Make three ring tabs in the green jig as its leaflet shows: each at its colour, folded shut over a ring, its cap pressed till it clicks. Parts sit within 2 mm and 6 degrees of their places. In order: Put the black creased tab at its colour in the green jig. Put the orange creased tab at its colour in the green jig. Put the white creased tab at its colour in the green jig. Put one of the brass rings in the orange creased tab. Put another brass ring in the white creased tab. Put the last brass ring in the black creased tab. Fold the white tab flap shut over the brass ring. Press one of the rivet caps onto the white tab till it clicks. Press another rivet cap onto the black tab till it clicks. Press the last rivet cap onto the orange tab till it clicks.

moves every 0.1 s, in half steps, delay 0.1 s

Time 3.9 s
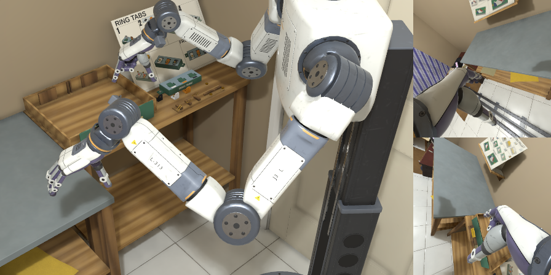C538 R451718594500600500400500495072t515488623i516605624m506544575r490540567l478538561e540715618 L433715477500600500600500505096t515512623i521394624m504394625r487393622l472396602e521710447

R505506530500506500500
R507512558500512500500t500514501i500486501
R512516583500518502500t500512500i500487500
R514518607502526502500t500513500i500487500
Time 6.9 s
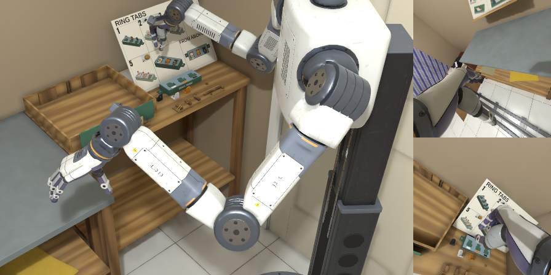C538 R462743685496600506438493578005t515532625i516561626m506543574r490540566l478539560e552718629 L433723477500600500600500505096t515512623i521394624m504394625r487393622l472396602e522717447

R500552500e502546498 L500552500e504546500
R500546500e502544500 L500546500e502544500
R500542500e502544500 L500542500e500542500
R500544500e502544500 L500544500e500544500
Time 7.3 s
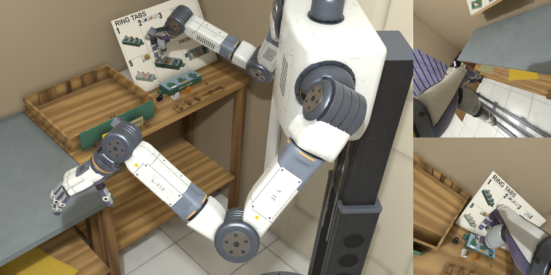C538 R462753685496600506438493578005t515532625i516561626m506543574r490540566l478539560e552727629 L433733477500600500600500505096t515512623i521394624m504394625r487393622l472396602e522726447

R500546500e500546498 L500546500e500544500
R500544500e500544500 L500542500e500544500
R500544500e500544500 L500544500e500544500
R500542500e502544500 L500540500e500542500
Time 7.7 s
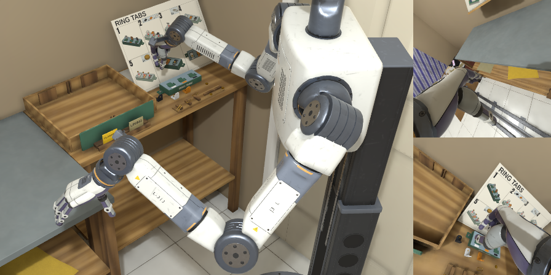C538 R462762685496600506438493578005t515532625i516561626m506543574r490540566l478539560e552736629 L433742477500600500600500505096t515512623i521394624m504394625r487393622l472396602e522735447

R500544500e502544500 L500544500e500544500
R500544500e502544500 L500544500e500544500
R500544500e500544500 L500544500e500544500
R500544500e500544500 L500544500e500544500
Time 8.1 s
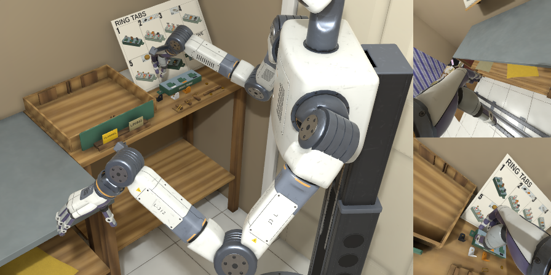C538 R462771685496600506438493578005t515532625i516561626m506543574r490540566l478539560e552745629 L433751477500600500600500505096t515512623i521394624m504394625r487393622l472396602e522744447

R500542500e500544500 L500542500e498544500
R500544500e500546500 L500544500e500544500
R500544500e500546500 L500544500e500544500
R500544500e500546500 L500544500e500546500
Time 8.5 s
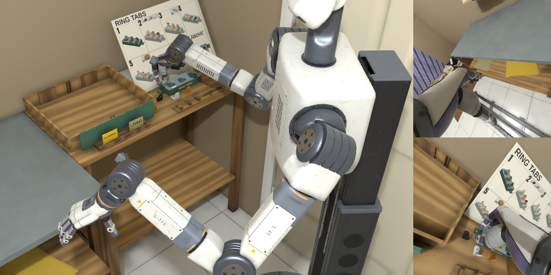C538 R462780685496600506438493578005t515532625i516561626m506543574r490540566l478539560e552754629 L433760477500600500600500505096t515512623i521394624m504394625r487393622l472396602e522753447

R500540500e500546500 L500540500e498544500
R500532500e500542502 L500532500e494542501
R500522500e500532504 L500522500e496530500
R500512500 L500512500
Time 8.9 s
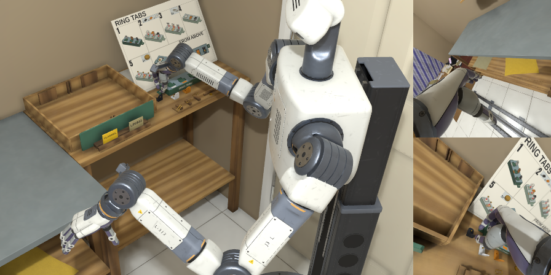C538 R462787685496600505438493578005t515532625i516561626m506543574r490540566l478539560e552762629 L433766477500600500600500505096t515512623i521394624m504394625r487393622l472396602e521761447

hold
hold
R499516494500502502500
R497530490
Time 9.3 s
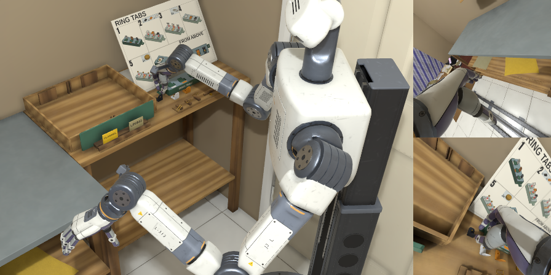C538 R462788685496600506438493578005t515532625i516561626m506543574r490540566l478539560e552763629 L433767477500600500600500505096t515512623i521394624m504394625r487393622l472396602e521761447

R497536490
R500530496
R500518500
hold
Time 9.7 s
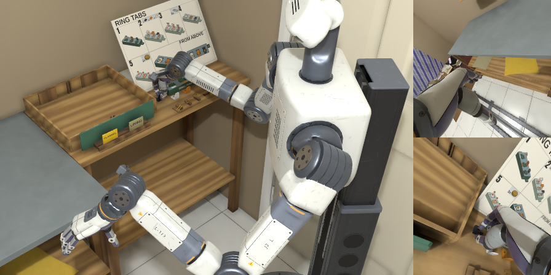C538 R462793684495600506439493579005t515532625i516561626m506543574r490540566l478539560e553764626 L433767477500600500600500505096t515512623i521394624m504394625r487393622l472396602e521761447

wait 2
Rt500506500i500494500
hold
Rt500506500i501493500
Rt500505500i501493500
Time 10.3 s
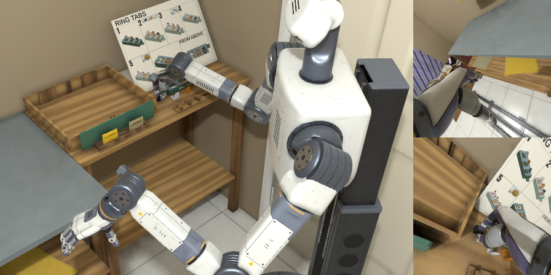C538 R462793684495600506439493579000t515537625i516556626m506543574r490540566l478539560e553764626 L433767477500600500600500505096t515512623i521394624m504394625r487393622l472396602e521761447

Rt500505500
Rt500502499
Rt500507498i501493498m500500498r500501498l501500499
Rt501510496i502491497m500500497r500500497l501500497
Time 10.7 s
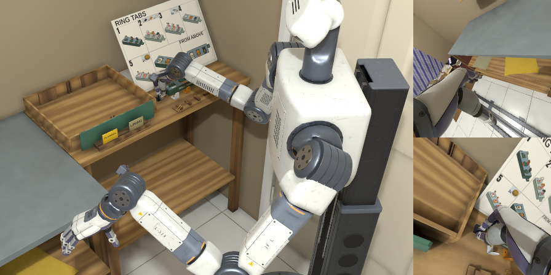C538 R462793684495600506439493579000t515539625i517552626m506543574r490540566l478539560e553764626 L433767477500600500600500505096t515512623i521394624m504394625r487393622l472396602e521761447

Ri501492497m500500497r500500497
Rt501511497i501491497m500500497r500500497l501500497
Rt501510497m500500497r500500497l501500498
Rm500500497r500500497l501500498
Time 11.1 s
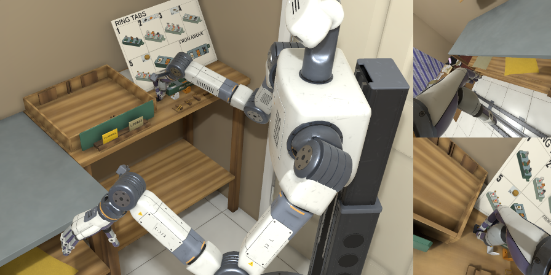C538 R462793684495600506439493579000t515541624i517552626m506543570r490540562l479539556e553764626 L433767477500600500600500505096t515512623i521394624m504394625r487393622l472396602e521761447

R502496500500496500500m500500497r500500497l500500498
R504490502500490500500
R506486503500472500500m500500497r500501497l500500498
R508490503500454500500
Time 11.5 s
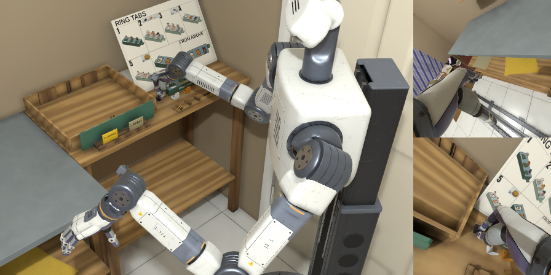C538 R462792684495600505435493576000t515540625i517551626m506543567r490540559l479540554e555763629 L433767477500600500600500505096t515512623i521394624m504394625r487393622l472396602e522762447

R513496505500438498500m500500497l500501498
R515500505498428498500
R513498505498420498500m500501498r499501499
R513498505498418500500
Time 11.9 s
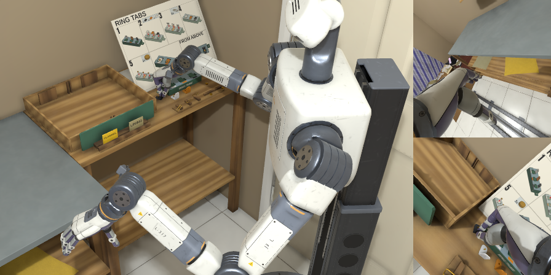C538 R465792684495600503409494540000t515540625i517551626m506543564r490541557l479540552e563755639 L433767477500600500600500505096t515512623i521394624m504394625r487393622l472396602e522762447

R511500505498420500500m500501499r500501499l500501499
R510500503498420500500e473462535
R510500503500420500500
R510502503500420500500r500502499
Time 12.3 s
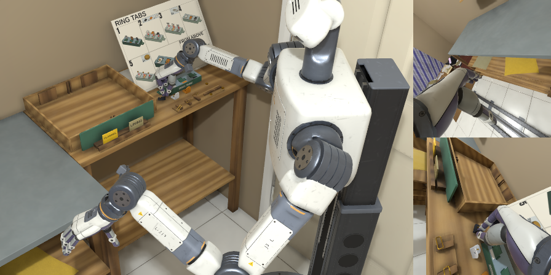C538 R467791685495600499401495485000t515540625i517551626m506545563r490542556l478541551e559746647 L434767477500600500600500505096t515512623i521394624m504394625r487393622l472396602e522762447

R511504505500428498500
R509506505498440498500
R506508503498458500500
R504510500500476500500
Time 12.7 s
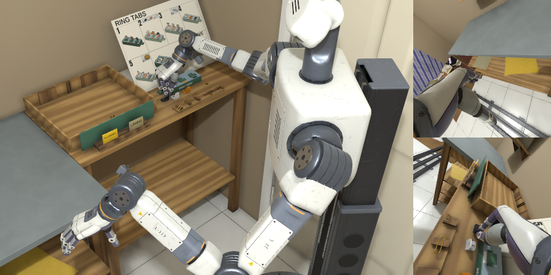C538 R469792686496600497418495442000t515540625i517551626m506545563r490543556l478541551e547739651 L433767477500600500600500505096t515512623i521394624m504394625r487393622l472396602e521762447

hold
hold
hold
Rt501506498i501495498
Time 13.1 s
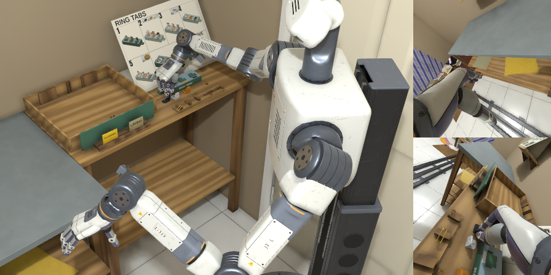C538 R469793686496600497423495437000t515540625i517551626m506545563r490543556l478541551e546739651 L433767477500600500600500505096t515512623i521394624m504394625r487393622l472396602e521762447

Rt500501500i500499500
Rt500498500i500502500
Rt500497500i499505501
Rt500492499i498512501m500499502r500499502l500499501
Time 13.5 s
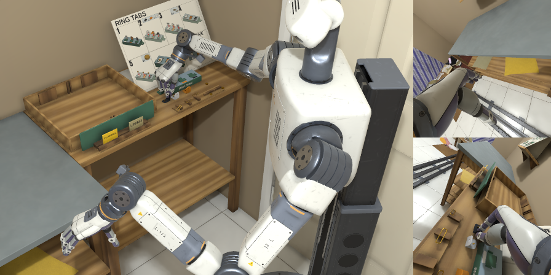C538 R469793686497600497422495437000t515538625i517551625m506545563r490543556l478541551e546739651 L433767477500600500600500505096t515512623i521394624m504394625r487393622l472396602e521762447

Rt501492499i498517501m500499506r500498504l500499503
Rt500495499i498515500m500499508r500496505
Rt500499500i499506499m500498505r500498506l501499505
Rt500502500i500498499m500499504
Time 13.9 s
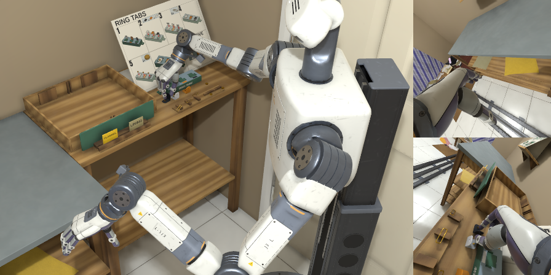C538 R469793686497600497422495437009t515530624i515565626m507543569r490540560l478540554e546739651 L433767477500600500600500505096t515512623i521394624m504394625r487393622l472396602e521762447

Rm500500502r500501503l500500503
R500494500m500501503r500500502l500500502
R500478500r500500502l500499502
R500470502500510500500r500500502l501499502
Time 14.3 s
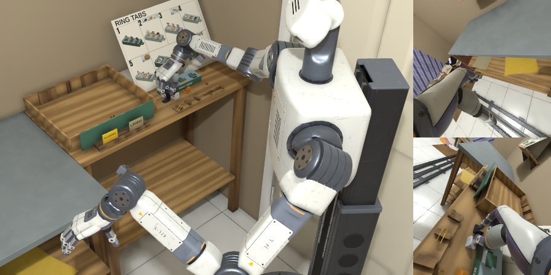C538 R469793686497600497422495437005t515532624i515562626m507543573r490540564l478540558e547738651 L433767477500600500600500505096t515512623i521394624m504394625r487393622l472396602e521762447

R500478502500528500500m500500501
R502492500500548500500
R502498498500566500500
R500496498500578502500
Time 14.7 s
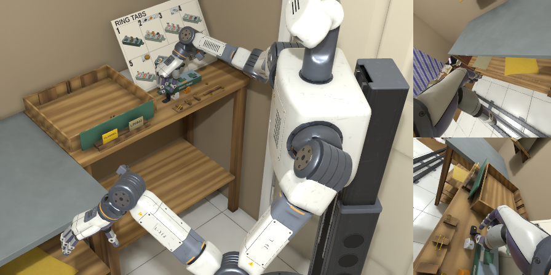C538 R469789686496600498410496457005t515532624i515562626m507543574r490540566l479539559e557742650 L433767477500600500600500505096t515512623i521394624m504394625r487393622l472396602e521762447

R500496500500584502500
R500496500500584502500e549538469
R500498498502584500500
R500498498502584500500
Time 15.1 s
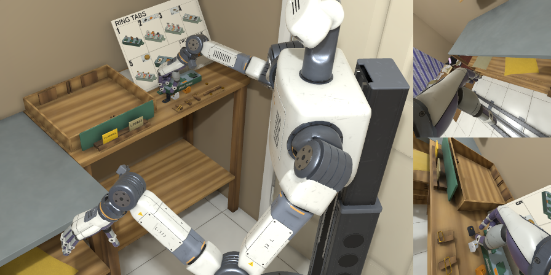C538 R470788686495600501401495512005t515532624i515562626m507543574r490540566l479539559e567750644 L434767477500600500600500505096t515512623i521394624m504394625r487393622l472396602e521762447

R498498498500584500500e492544455
R498498498500584502500
R498498498500584500500
R498498498502584500500
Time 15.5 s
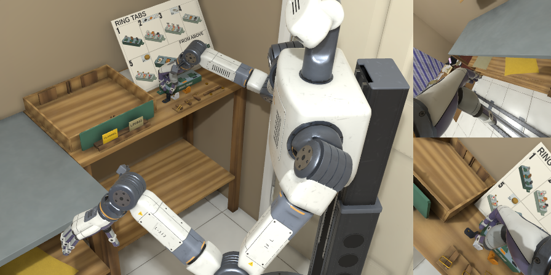C538 R469787686496600504424494565005t515532624i515562626m507543574r490540566l479539559e563759635 L433767477500600500600500505096t515512623i521394624m504394625r487393622l472396602e521762447

R498498498500586498500
R498500498500586498500
R498500498500584498500
R500500498500584498500
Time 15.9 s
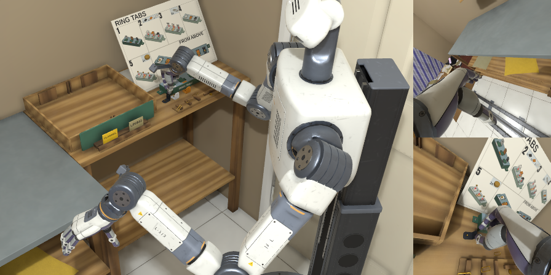C538 R469787686498600506473494596005t515532624i515562626m507543574r490540566l479539559e549764626 L433767477500600500600500505096t515512623i521394624m504394625r487393622l472396602e521762447

R498498498500584498500
R498498498500584498500
R498498498500584498500
R500502498500580498500e413464492
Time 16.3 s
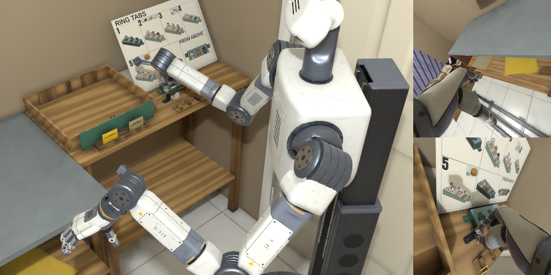C538 R470786686501600506531494595005t515532624i515562626m507543574r490540566l479539559e531761621 L433767477500600500600500505096t515512623i521394624m504394625r487393622l472396602e521762447

R500502498500576498500
R500504498500560498500
R500506498498538498500
R500508498498520498500
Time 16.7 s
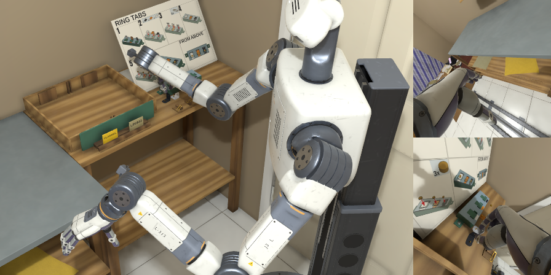C538 R470787686504600505571493570005t515532624i515562626m507543574r490540566l479539559e518754620 L433767477500600500600500505096t515512623i521394624m504394625r487393622l472396602e522762447

hold
R500502500500502500500
hold
hold
R500514502500502500500
